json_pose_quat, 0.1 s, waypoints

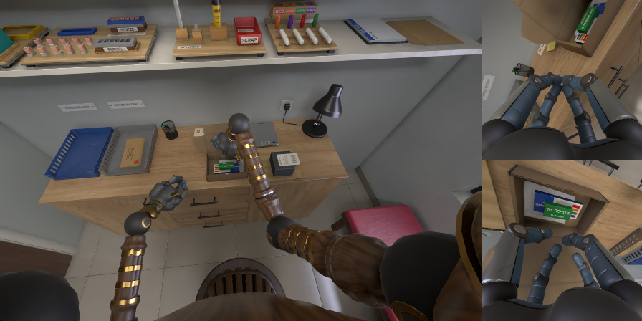R 696 17 994, 28 21 -94, 43 84 32, 67, tips 0 -38 179, 14 0 179, 0 49 179, -13 0 179. L 551 244 969, 81 -29 -50, -37 -92 -7, 7, tips 0 14 179, 13 0 179, 0 -13 180, -13 0 180. Base. Head -5 55. Camera 106 -5 1754, 57 -5 -82, -9 -100 0
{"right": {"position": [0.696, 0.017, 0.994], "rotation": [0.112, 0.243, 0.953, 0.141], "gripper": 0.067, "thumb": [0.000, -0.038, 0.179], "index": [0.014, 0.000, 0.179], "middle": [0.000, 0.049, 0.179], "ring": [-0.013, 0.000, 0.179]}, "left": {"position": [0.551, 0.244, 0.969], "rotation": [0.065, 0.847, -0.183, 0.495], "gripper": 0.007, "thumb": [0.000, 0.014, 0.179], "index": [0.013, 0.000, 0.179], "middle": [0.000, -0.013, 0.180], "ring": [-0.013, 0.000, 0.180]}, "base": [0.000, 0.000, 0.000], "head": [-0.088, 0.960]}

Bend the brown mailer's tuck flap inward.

{"right": {"position": [0.697, 0.016, 1.026], "rotation": [0.072, 0.399, 0.883, 0.236], "gripper": 0.037, "thumb": [0.000, -0.022, 0.179], "index": [0.012, 0.000, 0.179], "middle": [0.000, 0.032, 0.179], "ring": [-0.012, 0.000, 0.179]}, "left": {"position": [0.551, 0.244, 0.970], "rotation": [0.063, 0.847, -0.186, 0.494], "gripper": 0.005, "thumb": [0.000, 0.013, 0.179], "middle": [0.000, -0.013, 0.179], "ring": [-0.012, 0.000, 0.179]}, "base": [0.000, -0.001, 0.000], "head": [-0.081, 0.962]}
